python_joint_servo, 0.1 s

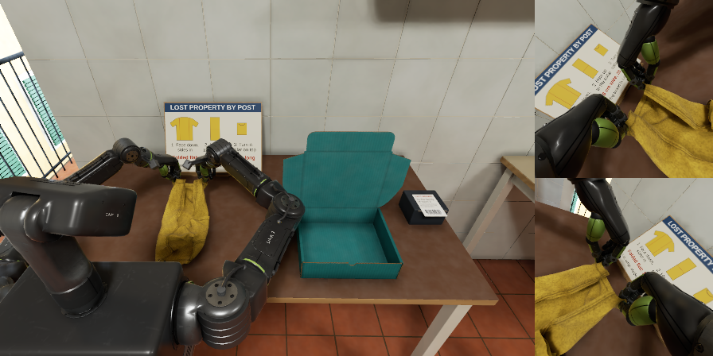R joints 84 27 -71 77 71 -62 14, 631 -61 910, 8 7 -99, 81 58 10, 0, tips 16 51 120, 23 59 126, 5 53 125, -13 51 122, -27 52 110. L joints 80 25 -64 76 68 -66 11, 630 57 911, 7 -7 -100, -80 59 -10, 0, tips 14 -50 120, 20 -58 125, 4 -53 123, -13 -52 122, -28 -53 109. Torso joints 293. Base. Camera -244 -305 1572, 80 1 -60, 1 -100 -1
right.servo_j([1.459, 0.463, -1.236, 1.337, 1.244, -1.086, 0.239])
right.gripper.move(0.000)
right.move_thumb(0.016, 0.051, 0.120)
right.move_index(0.023, 0.059, 0.126)
right.move_middle(0.005, 0.053, 0.125)
right.move_ring(-0.013, 0.051, 0.122)
right.move_little(-0.027, 0.052, 0.110)
left.servo_j([1.397, 0.428, -1.119, 1.325, 1.186, -1.157, 0.189])
left.gripper.move(0.000)
left.move_thumb(0.014, -0.050, 0.120)
left.move_index(0.020, -0.058, 0.125)
left.move_middle(0.004, -0.053, 0.123)
left.move_ring(-0.013, -0.052, 0.122)
left.move_little(-0.028, -0.053, 0.109)
torso.move(0.293)
base.move(0.000, 0.000, 0.000)

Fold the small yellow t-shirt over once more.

right.servo_j([1.456, 0.388, -1.247, 1.181, 1.272, -1.090, 0.139])
right.move_thumb(0.021, 0.080, 0.100)
right.move_index(0.019, 0.033, 0.113)
right.move_middle(0.005, 0.043, 0.119)
left.servo_j([1.402, 0.357, -1.132, 1.167, 1.208, -1.150, 0.083])
left.move_thumb(0.021, -0.080, 0.100)
left.move_index(0.020, -0.034, 0.114)
left.move_middle(0.005, -0.045, 0.119)
